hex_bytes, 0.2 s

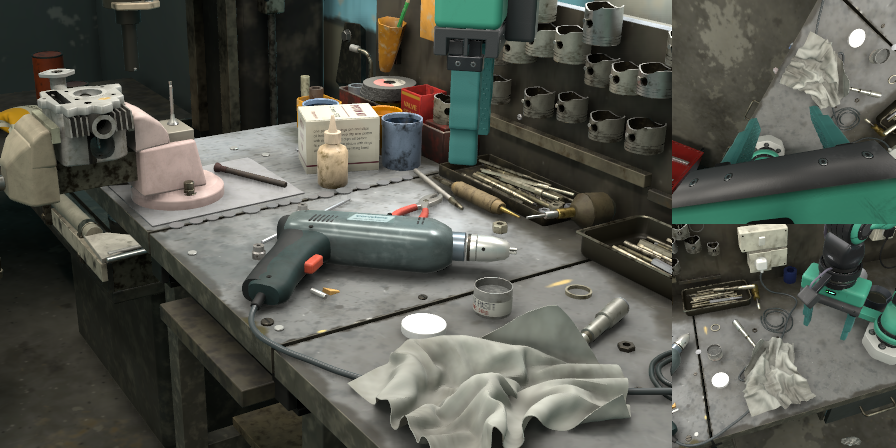R 106 238 769, 0 100 0, 25 0 97, 70. Camera 561, 0 38 93, 100 0 0

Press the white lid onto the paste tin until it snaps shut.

8779A884D8008008005D1
